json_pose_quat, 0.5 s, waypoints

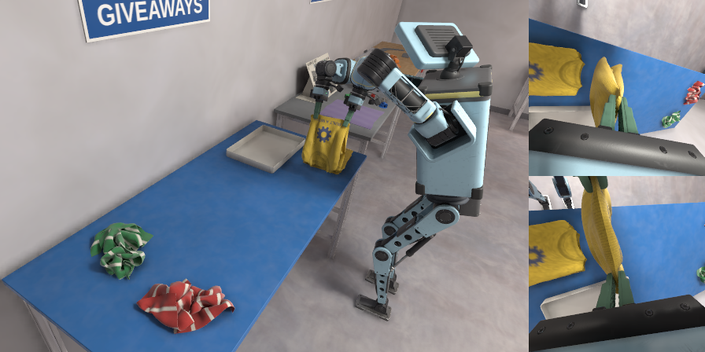R 529 175 1093, -10 37 -92, -5 93 38, 7. L 391 171 1094, 10 37 -92, -6 93 37, 7. Base. Camera 71 1541 1694, 38 -74 -56, -86 -50 8
{"right": {"position": [0.529, 0.175, 1.093], "rotation": [0.045, 0.035, -0.980, -0.190], "gripper": 0.007}, "left": {"position": [0.391, 0.171, 1.094], "rotation": [0.055, -0.017, 0.980, 0.190], "gripper": 0.007}, "base": [0.000, 0.000, 0.000]}

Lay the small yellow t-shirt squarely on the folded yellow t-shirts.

{"right": {"position": [0.538, 0.029, 0.960], "rotation": [0.045, 0.036, -0.980, -0.190]}, "left": {"position": [0.399, 0.025, 0.960], "rotation": [0.056, -0.018, 0.980, 0.191]}}
